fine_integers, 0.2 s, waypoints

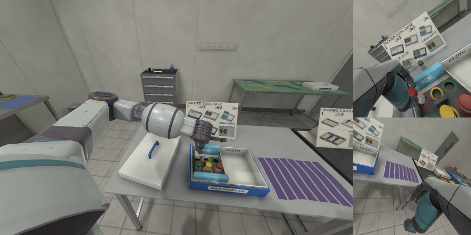R 460 -424 231, 0 0 -100, 100 0 0, 60, tips 22 18 153, 30 98 155, 6 98 155. L 617 257 154, 0 1 -100, -84 -54 0, 24, tips 22 -33 153, 30 -77 154, 6 -79 155. Base. Head 39 34. Camera 151 56 698, 65 52 -56, 63 -78 0
46016,-42412,23120,22199,22224,87,6019,2173,1772,15345,2972,9844,15486,593,9818,15454,61663,25692,15364,-27474,15083,82,2421,2181,-3319,15309,3033,-7710,15441,606,-7852,15481,0,0,0,6784,5892

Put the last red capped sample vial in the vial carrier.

46018,-42393,23189,22196,22221,102,5963,2168,1793,15345,2970,9867,15488,588,9853,15448,61669,25687,13864,-27478,15087,23,965,2197,-4520,15016,2959,-6968,15200,637,-7349,15289,-13,-2,3,6784,5892
